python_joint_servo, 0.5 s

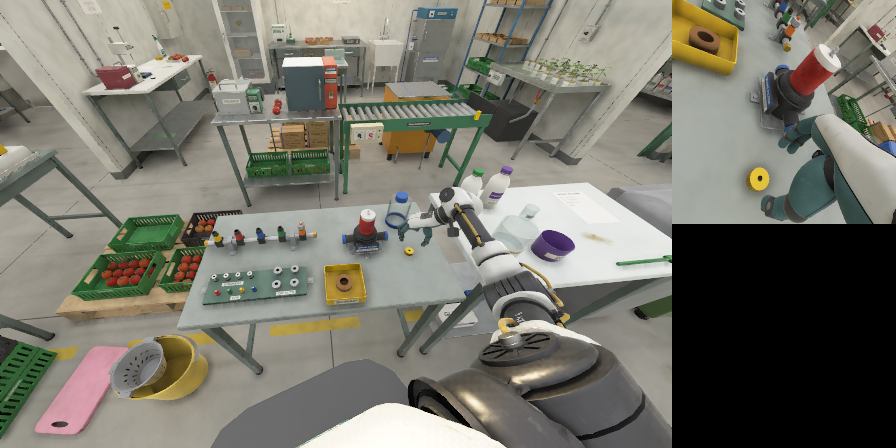R joints 19 48 70 77 -76 -62, 450 -497 46, 0 1 -100, 72 70 1, 61, tips 15 9 124, 24 85 126, 7 85 125, -10 40 66, -21 39 59. Torso joints 462. Base. Head -22 46. Camera 65 -37 685, 64 -26 -72, -38 -93 0
arm.servo_j([0.325, 0.838, 1.217, 1.352, -1.327, -1.079])
arm.gripper.move(0.061)
arm.move_thumb(0.015, 0.009, 0.124)
arm.move_index(0.024, 0.085, 0.126)
arm.move_middle(0.007, 0.085, 0.125)
arm.move_ring(-0.010, 0.040, 0.066)
arm.move_little(-0.021, 0.039, 0.059)
torso.move(0.462)
base.move(0.000, 0.000, 0.000)
head.move(-0.385, 0.804)

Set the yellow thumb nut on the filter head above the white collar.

arm.servo_j([0.348, 0.806, 1.146, 1.330, -1.324, -1.145])
arm.move_thumb(0.015, 0.009, 0.125)
arm.move_index(0.023, 0.084, 0.126)
